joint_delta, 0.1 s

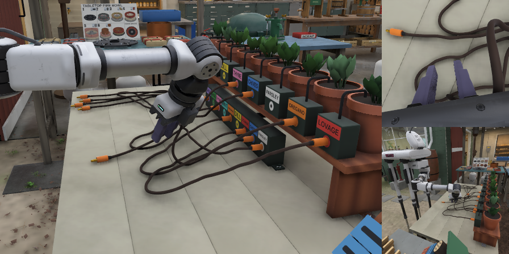R joints 71 91 -93 87 -58 97 -108, 682 -168 69, -29 44 -85, 82 57 1, 27. Torso joints 587. Base. Camera 545 -944 388, 24 90 -36, 97 -26 0

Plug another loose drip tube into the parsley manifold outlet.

R480512484528486552380500
